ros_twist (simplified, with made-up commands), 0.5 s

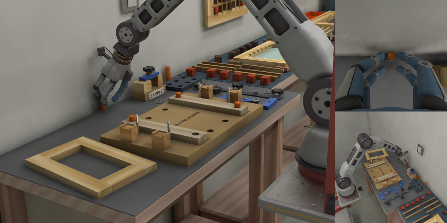R 1019 37 21, 50 0 -87, 1 -100 0, 26, tips 19 -21 147, 18 21 146, -18 21 146, -18 -21 147. Base. Camera -60 1215 531, 55 -77 -34, -82 -57 -5

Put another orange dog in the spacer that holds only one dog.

twist: {linear: {x: -0.002, y: 0.001, z: -0.002}, angular: {x: 0.00, y: 0.00, z: 0.00}}
gripper: {position: 0.009}
thumb: {thumb_x: 0.000, thumb_y: 0.020, thumb_z: 0.000}
index: {index_x: 0.000, index_y: -0.015, index_z: -0.001}
middle: {middle_x: 0.000, middle_y: -0.013, middle_z: 0.000}
ring: {ring_x: 0.000, ring_y: 0.014, ring_z: 0.000}
cmd_vel: {linear: {x: 0.000, y: 0.000}, angular: {z: 0.000}}
